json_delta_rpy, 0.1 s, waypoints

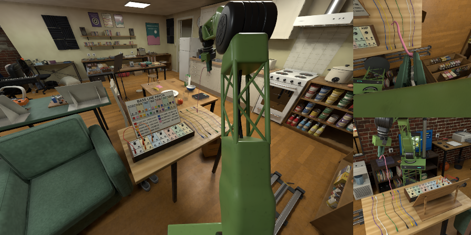R 935 -83 1276, 10 -24 -96, 65 -72 25, 9. Base. Head -2 35. Camera 29 192 1493, 82 -3 -57, -3 -100 0

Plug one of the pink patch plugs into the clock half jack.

{"arm": {"position": {"x": -4.4, "y": -1.5, "z": 1.8}, "rotation": {"roll": -0.1, "pitch": -0.1, "yaw": -0.2}, "grip": 0.00}, "base": {"forward": -0.2, "left": 0.6, "turn_left": 0.0}, "head": {"pan": -0.1, "tilt": 0.0}}
